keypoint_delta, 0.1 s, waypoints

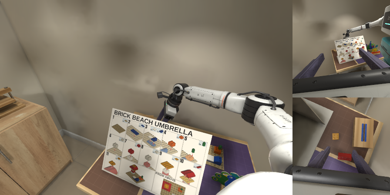R 72 535 553, -37 93 4, 12 0 99, 81. L -401 242 -6, 59 16 79, 80 -4 -60, 128. Base. Head -37 32. Camera 620, 0 53 85, 100 0 0

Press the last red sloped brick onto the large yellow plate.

R518516520501499501501499501 L500500500500500500500500499 B500500500 E503500
